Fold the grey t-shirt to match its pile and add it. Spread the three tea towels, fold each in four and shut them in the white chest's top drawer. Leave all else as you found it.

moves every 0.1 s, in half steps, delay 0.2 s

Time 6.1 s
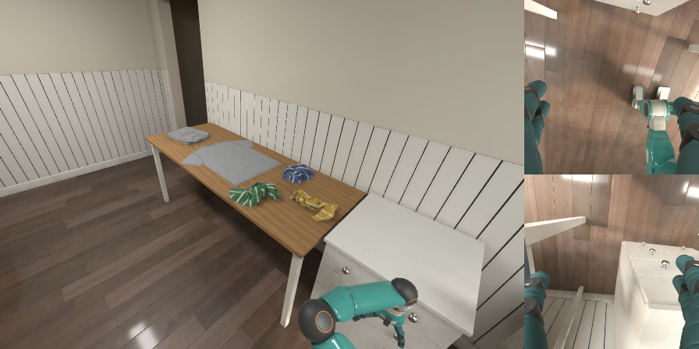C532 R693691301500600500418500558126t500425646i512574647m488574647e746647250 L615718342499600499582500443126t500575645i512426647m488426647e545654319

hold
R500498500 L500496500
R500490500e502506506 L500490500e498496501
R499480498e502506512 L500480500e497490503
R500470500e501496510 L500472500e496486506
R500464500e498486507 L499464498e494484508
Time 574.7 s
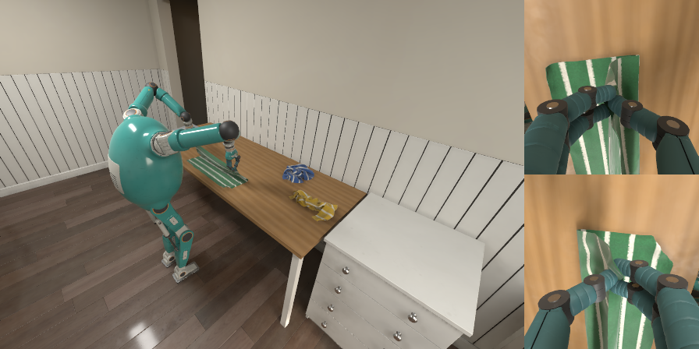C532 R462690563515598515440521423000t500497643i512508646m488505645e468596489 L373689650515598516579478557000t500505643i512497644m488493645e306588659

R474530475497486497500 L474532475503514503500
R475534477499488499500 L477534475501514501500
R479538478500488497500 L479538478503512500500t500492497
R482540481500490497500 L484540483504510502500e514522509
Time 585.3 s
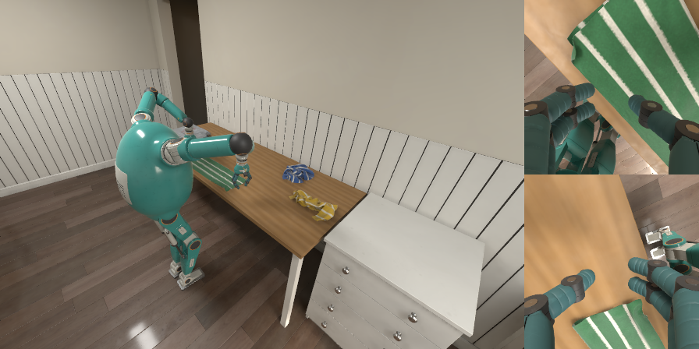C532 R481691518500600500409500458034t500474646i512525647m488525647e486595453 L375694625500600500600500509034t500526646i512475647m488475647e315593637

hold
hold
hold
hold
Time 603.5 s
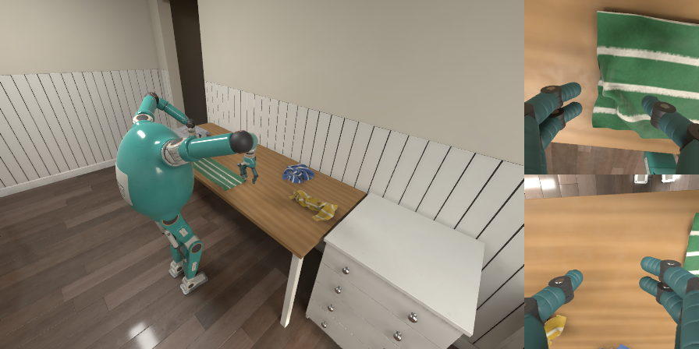C532 R490680522500600501428500570060t500461646i512538647m488537647e486593452 L371703651501600500581499441062t500540645i512461646m488461647e312600638

hold
hold
L500500500500492500500
L498498502500484500500
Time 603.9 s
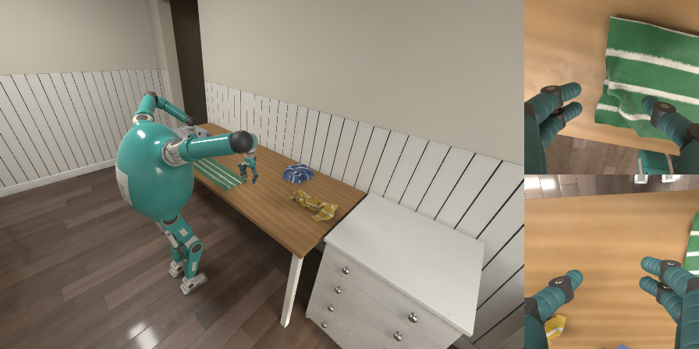C532 R490680522500600501428500570060t500461646i512538647m488537647e486593452 L371702652500600500583501444062t500540645i512461646m488461647e311599638

L498498504500476500500
L496496506500470498500
L497496508500464498500
L497496508500462500500e504494500
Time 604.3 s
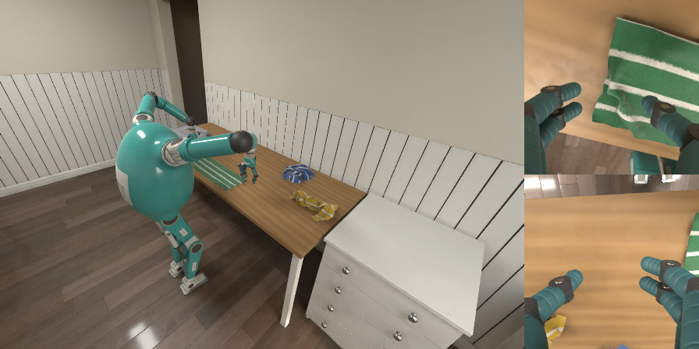C532 R490680522500600501428500570060t500461646i512538647m488537647e486593452 L370701652500600500588501453062t500540645i512461646m488461647e311599637

L496498506498462500500
L496498506498462500500
L497496508500462500500
L496496506500462500500
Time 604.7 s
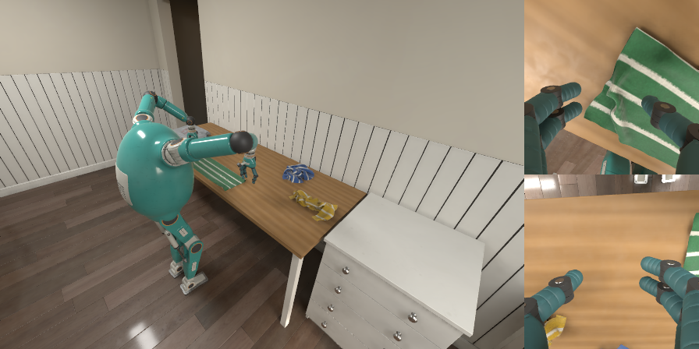C532 R490680522500600501428500570060t500461646i512538647m488537647e486593452 L369701654500600500599500483062t500540645i512461646m488461647e311599637

L496496506500462500500
L496498506500462500500
L496498506500462500500
L496498506500462500500
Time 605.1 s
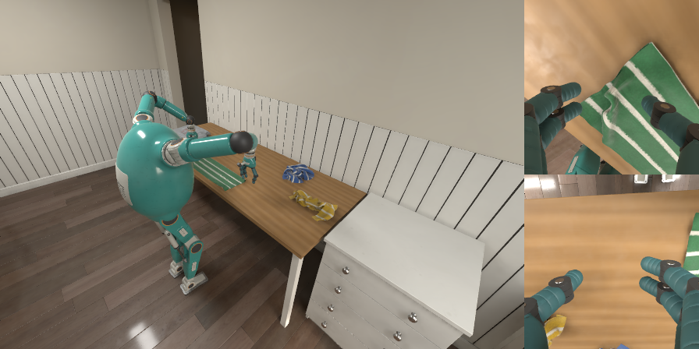C532 R490680522500600501428500570060t500461646i512538647m488537647e486593452 L369700655500600500600500508062t500540645i512461646m488461647e310598637

L497498508500462500500e500494498
L497498508500462500500e506494500
L496498506498462500500
L496500504498462500500
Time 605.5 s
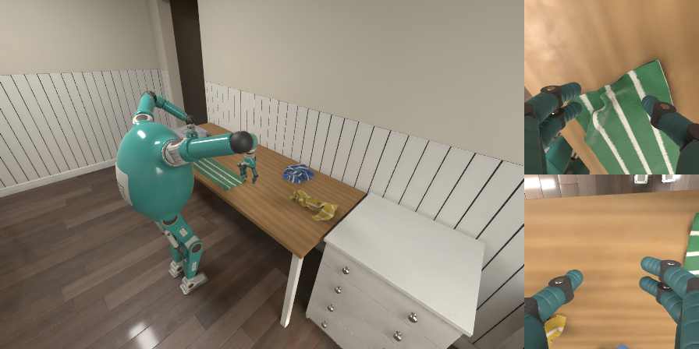C532 R490680522500600501428500570060t500461646i512538647m488537647e486593452 L368700657500600500593500536062t500540645i512461646m488461647e310598637

L496500506500462500500e488508499
L496500506500462500500
L494500506500462500500
L496500506500462500500
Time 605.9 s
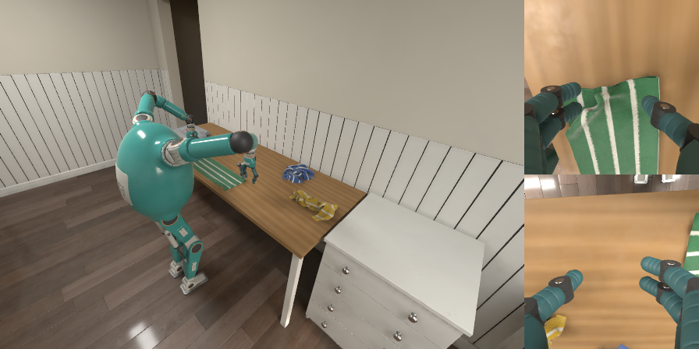C532 R490680522500600501428500570060t500461646i512538647m488537647e486593452 L367699658500600500577500564062t500540645i512461646m488461647e309599637

L496500506500462500500
L496500506500462500500
L494500506500462500500
L494500506500462500500
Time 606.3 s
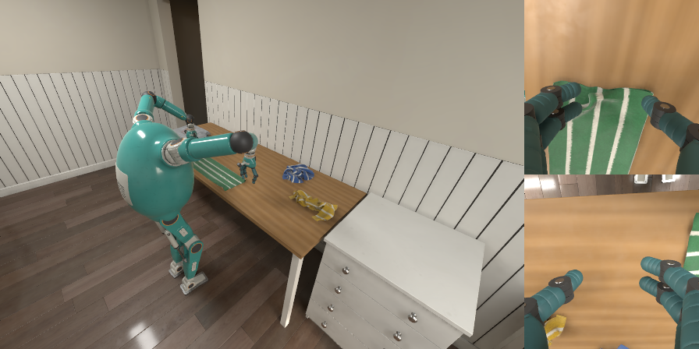C532 R490680522500600501428500570060t500461646i512538647m488537647e486593452 L366699659500600500555500583062t500540645i512461646m488461647e308599637

L496500506500462500500
L496502506500462500500
L496502504498462500500
L496500504498462498500
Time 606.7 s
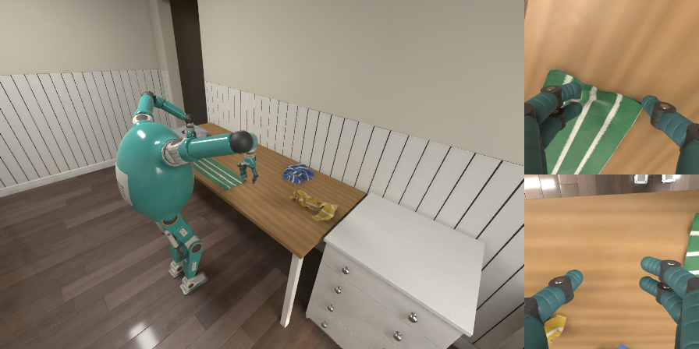C532 R490680522500600501428500570060t500461646i512538647m488537647e486593452 L365699661500600500529500596062t500540645i512461646m488461647e308599637

L496500506500462498500
L496502506500462500500
L496502504500462500500e506492500
L496500504500462500500
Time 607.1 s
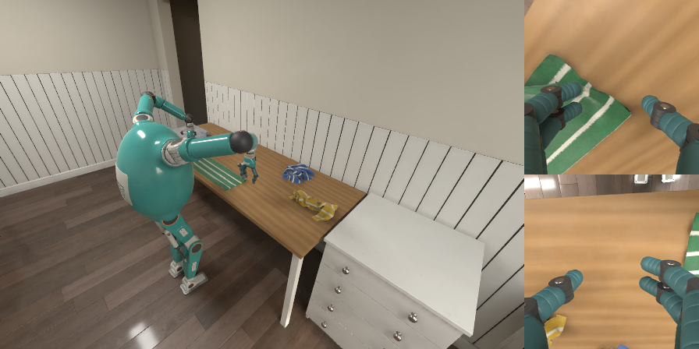C532 R490680522500600501428500570060t500461646i512538647m488537647e486593452 L365700662501600500500500600062t500540645i512461646m488461647e307599636

L496500506500462500500
L494502506498462500500e494508500
L494504506498462500500
L494502506500462500500
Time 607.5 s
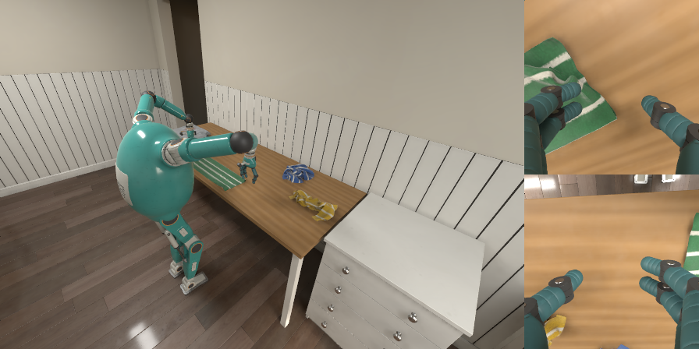C532 R490680522500600501428500570060t500461646i512538647m488537647e486593452 L364700663501600500475500597062t500540645i512461646m488461647e308598636

L496502504500466500500
L496502502500472500500
L496502502500478500500
L498500502500484500500
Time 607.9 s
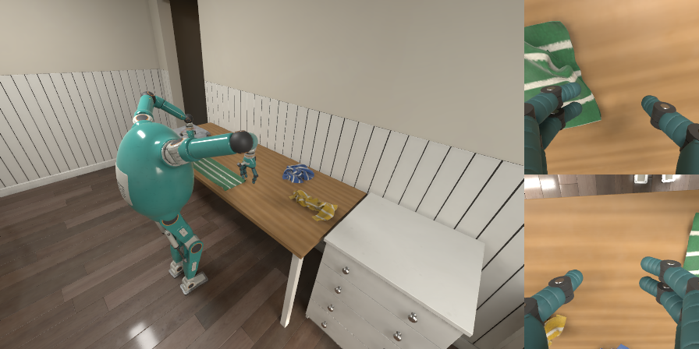C532 R490680522500600501428500570060t500461646i512538647m488537647e486593452 L363700664501600500447501585062t500540645i512461646m488461647e307599636

L500500502500490500500
hold
hold
hold
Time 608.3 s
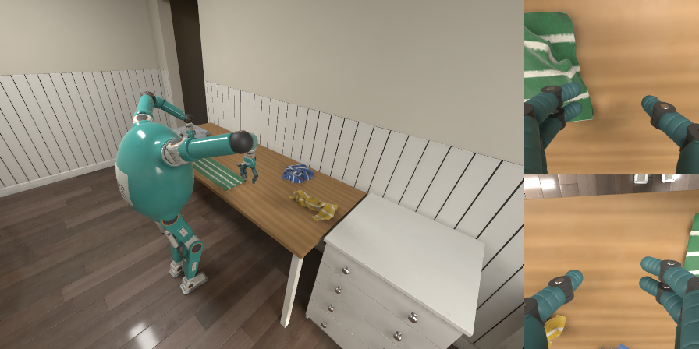C532 R490680522500600501428500570060t500461646i512538647m488537647e486593452 L362700665501600500438500579062t500540645i512461646m488461647e307599636

Lt500496501i500501501m500501501
Lt500481504i500508505m500505504
Lt500458503i500519508m500518508
Lt500440493i500526507m500525507
Lt500437479i500521504m500525504
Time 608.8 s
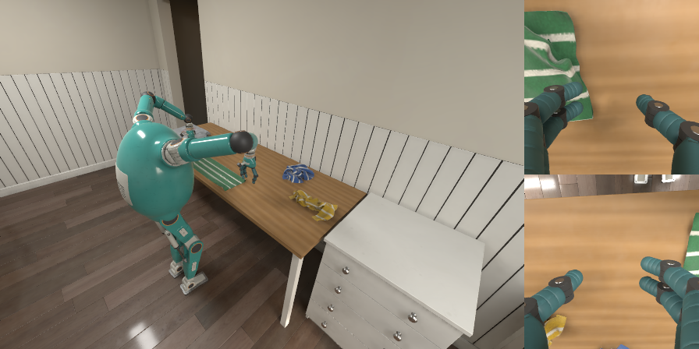C532 R490680522500600501428500570060t500461646i512538647m488537647e486593452 L362700665501600500438500579040t500522650i512467652m488465651e307599636

Lt500458481
Lt500478487i500507500
Lt500489493i500508498m500507499
Lt500493495i500522489m500518491
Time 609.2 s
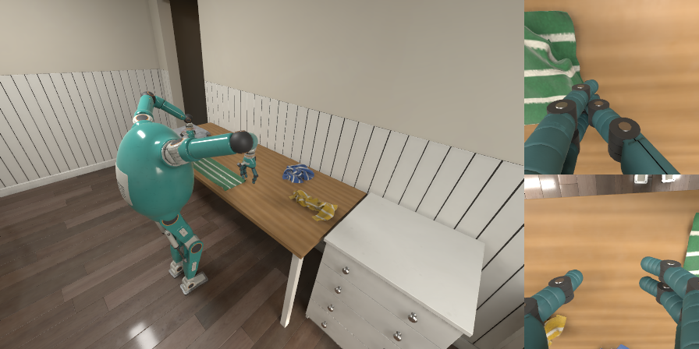C532 R490680522500600501428500570060t500461646i512538647m488537647e486593452 L362700665501600500438500579000t500478643i512477657m488477657e307599636

Lt500508501i500521475m500518475
Lt500517501i500512460m500511458
Lt500520501i500507460m500505461
Lt500521505i500497472m500499472
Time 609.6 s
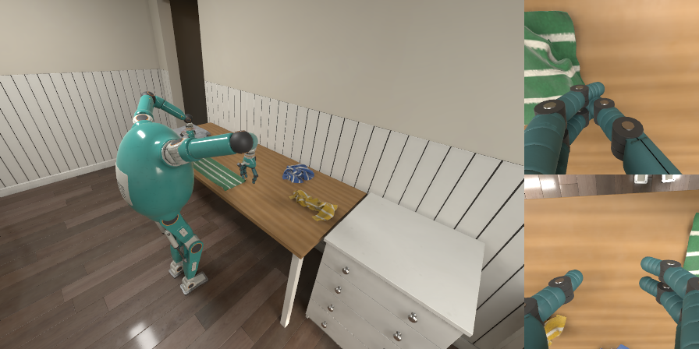C532 R490680522500600501428500570060t500461646i512538647m488537647e486593452 L362700665501600500438500579000t500481641i512491638m488489638e307599636

Lt500521510m500501481
Li500501486m500502485
Li500501488
Lt500528519i500500495m500502495
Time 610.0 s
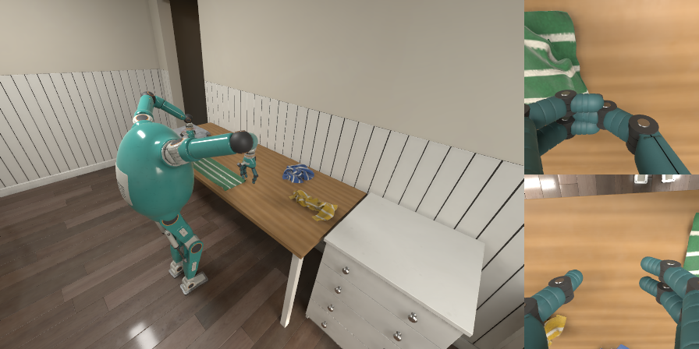C532 R490680522500600501428500570060t500461646i512538647m488537647e486593452 L362700665501600500438500579000t500474624i512485621m488483621e307599636

Lt500545525i500492509m500494509
Lt500575528i500467525m500469525
Lt500587524i500448526m500449526
Lt500584515i500439516m500440516
Lt500549492m500465501
